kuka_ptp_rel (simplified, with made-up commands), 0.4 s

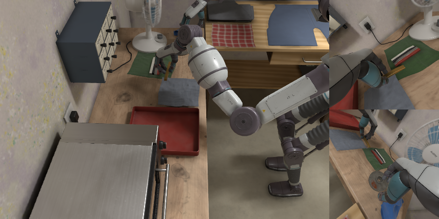R joints 85 79 -64 115 75 -51 11, 662 -380 934, 0 -1 -100, 89 45 -1, 47, tips 21 24 153, 30 92 155, 6 92 155. L joints 77 14 -49 98 22 -94 44, 786 -60 909, -2 1 -100, -99 12 2, 9, tips 22 -44 153, 30 -73 154, 6 -73 154. Torso joints 436. Base. Camera 677 1075 1855, 8 -67 -74, -100 -7 -4

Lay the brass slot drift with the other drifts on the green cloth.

R: GRIP(46.8)
L: PTP_REL {A1 3.58, A2 -8.97, A3 -2.26, A4 -12.53, A5 -4.19, A6 2.96, A7 2.74}
L: GRIP(0.0)
